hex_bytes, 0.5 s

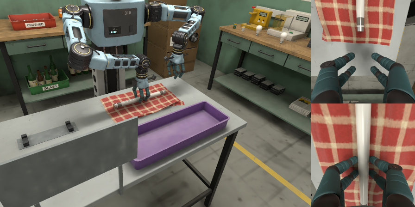R -41 655 1007, 0 100 0, 55 0 -84, 23, tips 19 -18 131, 19 21 131, -19 21 131, -19 -19 131. L 152 563 1143, 0 100 0, -55 0 84, 36, tips 18 26 131, 19 -26 131, -19 -26 131, -19 26 131. Base. Camera 673, 4 56 83, 100 -6 0

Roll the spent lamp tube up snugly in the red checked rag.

8008008008008008009B780076980380087F804800880804800775804800800800800800800ACD800800800800800800800800800800800800800800800
